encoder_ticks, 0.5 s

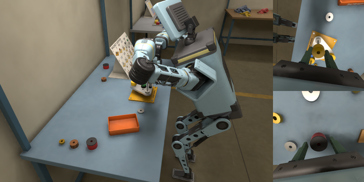R joints 135 49 -112 134 91 -76 65, 370 -195 32, -1 0 -100, 30 -95 0, 74. L joints 148 44 -92 130 -63 90 8, 352 157 193, 0 0 -100, 98 22 0, 41. Torso joints 372. Base. Camera 91 1171 774, 26 -79 -56, -95 -31 -1
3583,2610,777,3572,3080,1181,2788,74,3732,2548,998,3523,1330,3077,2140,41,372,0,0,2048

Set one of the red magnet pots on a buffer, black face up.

3571,2608,770,3572,3061,1187,2793,42,3723,2548,993,3530,1318,3070,2144,30,372,0,0,2048
